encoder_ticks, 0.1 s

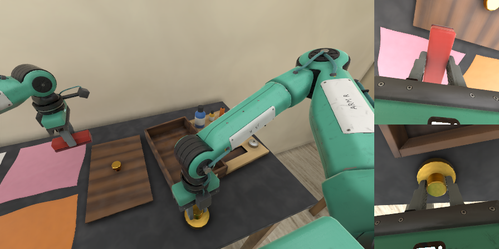R joints 103 37 -112 140 -86 72 -88, 316 -126 38, -14 -1 -99, 13 -99 -1, 33. L joints 95 38 -91 90 94 -92 -32, 643 194 126, 1 -1 -100, -100 -9 0, 35. Torso joints 527. Base. Head -20 40. Camera 135 -29 527, 71 -26 -65, -35 -94 0
3218,2466,777,3641,1073,2871,1045,33,3134,2475,1018,3076,3119,1000,1686,35,527,0,0,2048,1818,2505

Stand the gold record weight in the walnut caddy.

3247,2476,807,3646,1123,2889,1035,25,3134,2476,1018,3078,3119,1000,1687,31,527,0,0,2048,1819,2506
